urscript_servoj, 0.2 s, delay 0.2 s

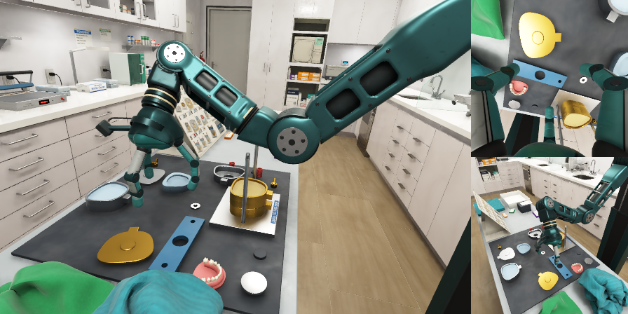R joints -2 37 86 42 -111 116, 557 86 1027, 0 -2 -100, -8 -100 2, 109, tips 0 -63 153, 54 31 152, -54 31 152. Torso joints 766. Base. Camera 275 485 1287, 27 -88 -38, -95 -32 5
servoj([-0.0428, 0.6388, 1.5008, 0.7253, -1.9304, 2.0309])
rq_move(67)
set_thumb([0.000, -0.063, 0.153])
set_index([0.054, 0.031, 0.152])
set_middle([-0.054, 0.031, 0.152])
set_torso([0.766])
set_base([0.000, 0.000, 0.0000])

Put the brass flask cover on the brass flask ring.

servoj([-0.0960, 0.8068, 1.1466, 0.7420, -1.9498, 1.7319])
set_thumb([0.000, -0.063, 0.152])
set_index([0.055, 0.032, 0.152])
set_base([0.000, 0.000, -0.0003])
